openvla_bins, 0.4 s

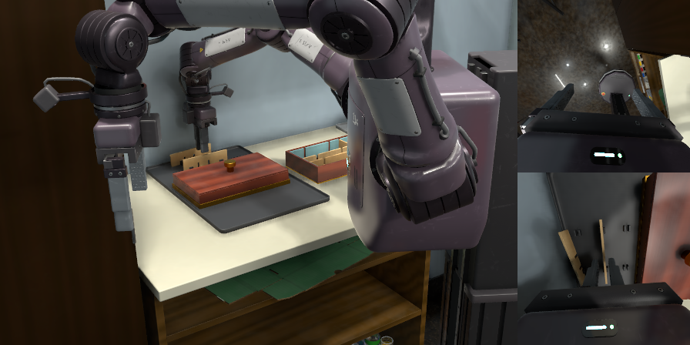R -157 -72 1784, 3 92 38, 52 31 -80, 18. L -166 36 840, 4 92 39, -2 -39 92, 110. Base. Camera 682, -4 -92 -39

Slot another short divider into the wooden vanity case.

128 134 130 128 128 128 41 128 128 128 128 128 128 255 128 128 128
